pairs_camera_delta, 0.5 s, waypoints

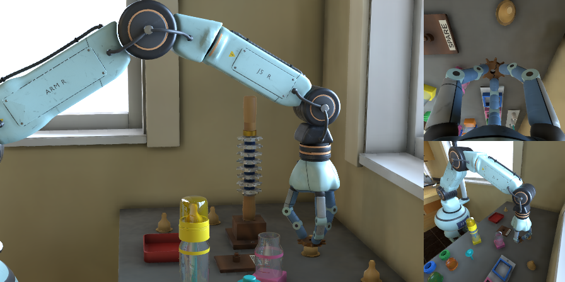R 197 180 1281, 1 98 17, 92 6 -39, 24, tips 0 -21 146, 16 9 146, -18 10 146. Camera 1261, 0 -98 -18

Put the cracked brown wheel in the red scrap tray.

position x=-71 y=-65 z=-1 rotation rx=+0.0 ry=-6.2 rz=-0.7 grip=-15 thumb thumb_x=+0 thumb_y=+5 thumb_z=-2 index index_x=-7 index_y=-3 index_z=-3 middle middle_x=+7 middle_y=-4 middle_z=-3
